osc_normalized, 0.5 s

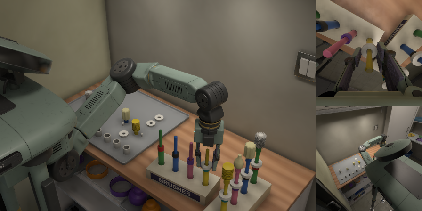R 537 -355 140, 0 0 -100, 56 -83 0, 35. Base. Camera -240 -874 993, 60 56 -57, 67 -74 -2

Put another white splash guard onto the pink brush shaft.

[0.000, 0.000, 0.000, -0.004, -0.001, 0.000, 0.15, 0.000, 0.000, 0.000]
